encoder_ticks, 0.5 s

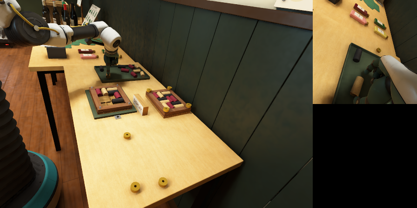R joints 24 20 67 45 -66 -47, 537 -333 48, 0 0 -100, 83 56 0, 38, tips 15 10 124, 15 83 126, 6 44 74, -10 40 66, -21 39 60. Torso joints 442. Base. Camera -217 -865 430, 81 24 -53, 37 -92 15
2325,2280,2816,2556,1295,1514,38,15,10,124,15,83,126,6,44,74,-10,40,66,-21,39,60,442,0,0,2048

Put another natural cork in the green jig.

2339,2269,2759,2552,1323,1483,12,16,34,121,17,60,123,6,44,71,-10,40,63,-21,39,57,442,0,0,2048
